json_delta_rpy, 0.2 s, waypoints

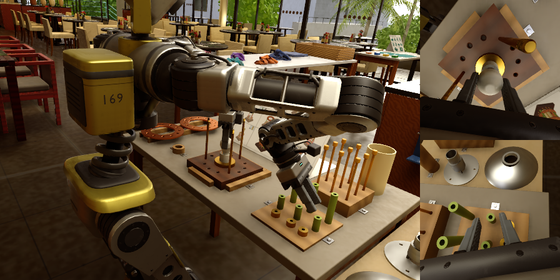R 343 -361 844, 24 -59 -77, -93 -37 -1, 35. L 362 12 869, 0 0 -100, 81 59 0, 43. Base. Camera -325 -745 1297, 58 72 -38, 79 -61 7

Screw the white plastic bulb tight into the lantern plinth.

{"right": {"position": {"x": 0.0, "y": 0.1, "z": 0.5}}, "left": {"position": {"x": -0.1, "y": 0.3, "z": 1.2}, "rotation": {"roll": 0.0, "pitch": 0.0, "yaw": -28.5}, "grip": 0.36}, "base": {"forward": -0.6, "left": 0.1, "turn_left": 0.0}}
